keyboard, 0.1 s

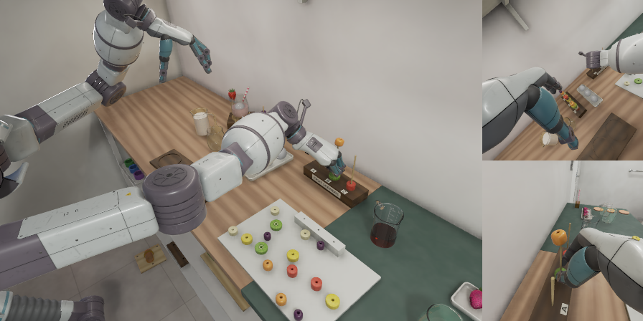R 232 675 813, 40 88 26, 54 0 -84, 5, tips 21 40 153, 24 77 155, 8 54 93. L -214 358 955, 0 100 0, -95 0 -32, 119, tips 21 14 152, 30 -130 154, 6 -130 154. Base. Camera 756, -7 60 80, 99 11 0

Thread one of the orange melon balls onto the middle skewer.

R> z15 thumb -1 -2 0 index -1 3 0
